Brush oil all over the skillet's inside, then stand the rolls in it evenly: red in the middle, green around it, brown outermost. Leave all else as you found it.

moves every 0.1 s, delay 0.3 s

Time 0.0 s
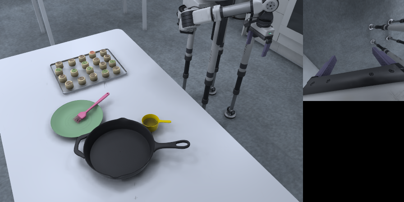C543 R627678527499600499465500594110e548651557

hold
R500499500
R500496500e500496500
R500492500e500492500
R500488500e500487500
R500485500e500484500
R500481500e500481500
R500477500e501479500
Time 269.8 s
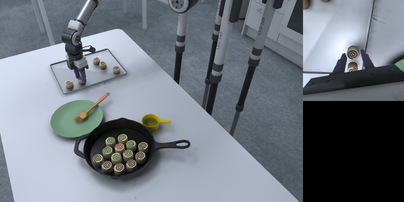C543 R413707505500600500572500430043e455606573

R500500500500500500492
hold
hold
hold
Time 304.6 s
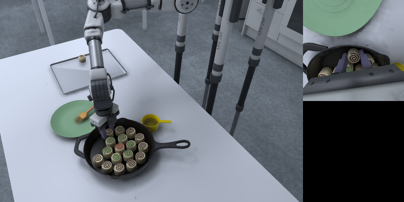C543 R456709420500600500556500583036e447615504

hold
hold
hold
hold
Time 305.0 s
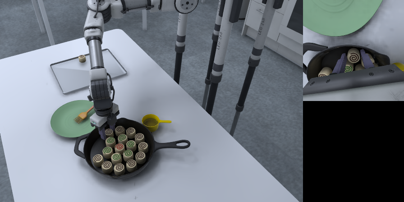C543 R456709420500600500556500583043e447615504

hold
R500499500
R500498500
R500485500
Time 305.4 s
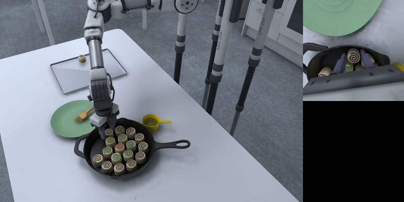C543 R456709420500600500556500583043e447615504

R500465502
R496457514
R491467536
R487484554
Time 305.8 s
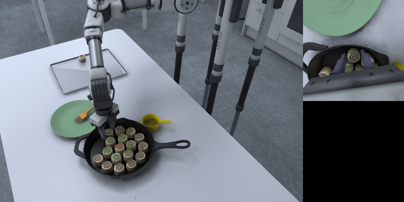C543 R456707420500600500556500583043e446614504

R484495563
R484500566
R484501566501500500500
R484500566
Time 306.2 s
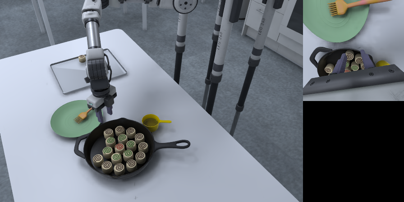C543 R453694432500600499556501583043e444604518

R484500566
R484501566
R484501566
R484500565
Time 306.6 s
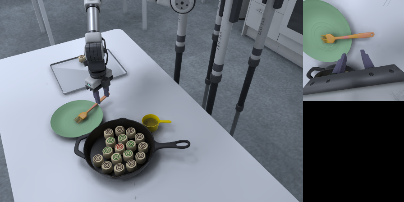C543 R446694458500600500556501583043e445600543

R484500565
R484501566
R484501566
R485501565
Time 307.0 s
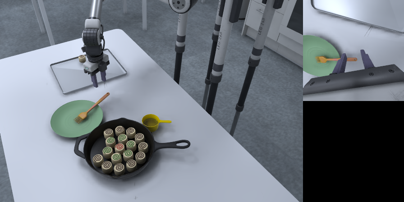C543 R440694485500600499556501583043e453596566

R484500565
R484500566
R484500566
R485505561
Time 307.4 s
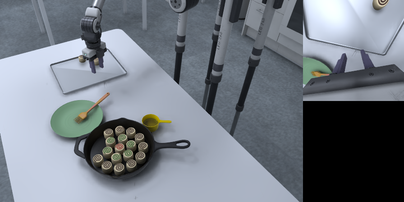C543 R433694511500600500556500583043e466593586

R487515552
R491519535
R496515517
R499507504
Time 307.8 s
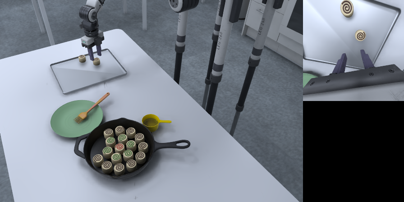C543 R427694538500600500556500583043e479592598

R500503500
hold
hold
hold
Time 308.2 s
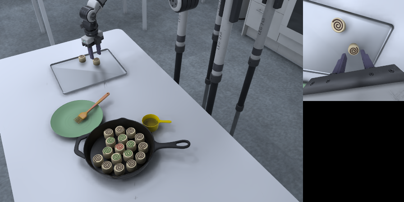C543 R425700547500600500556500583043e482596601

R499510501
R499519501
R499522501
R500516500
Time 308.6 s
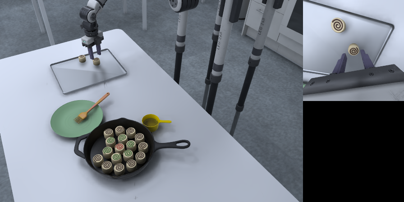C543 R425700547500600500556500583043e482596601

R500509500
hold
hold
hold
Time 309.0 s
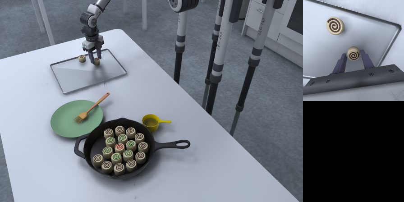C543 R424708547500600500556500583043e480601601

R500500500500500500493
hold
hold
hold
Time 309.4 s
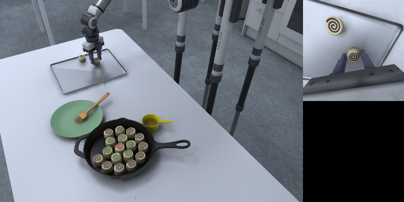C543 R424709547500600500556500583043e480601601

hold
hold
hold
hold
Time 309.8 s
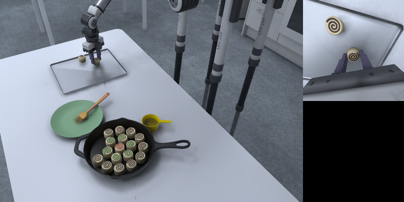C543 R424709547500600500556500583037e480601601

hold
hold
hold
hold
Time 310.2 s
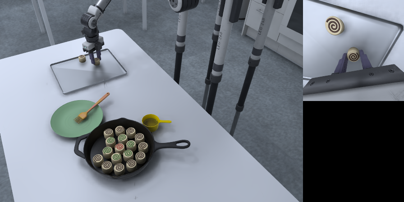C543 R424709547500600500556500583036e480601601

R500499500
R500498500
R500493500
R500486500
